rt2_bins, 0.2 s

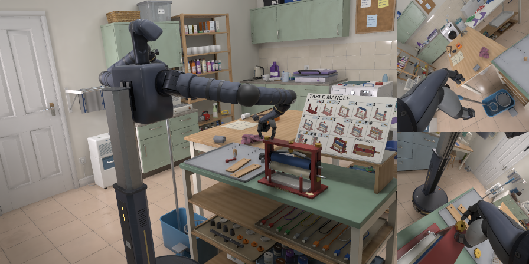R 436 -432 236, 0 0 -100, -36 93 0, 21, tips 15 21 125, 15 72 126, 7 43 74, -10 40 66, -22 40 59. L 410 345 512, 0 1 -100, -100 0 0, 75, tips 15 -2 125, 24 -92 125, 6 -92 126, -10 -40 66, -21 -40 59. Base. Camera -815 -1355 701, 63 73 -26, 74 -67 -8

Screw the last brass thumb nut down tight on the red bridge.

0 128 128 128 128 128 129 202 128 130 128 128 126 128 128 128 128 128 128 128 128 128 128 128 128 128 128 128 128 55 128 128 128 128 128 128 128 128 128 128 128 128 128 128 128 128 128 128
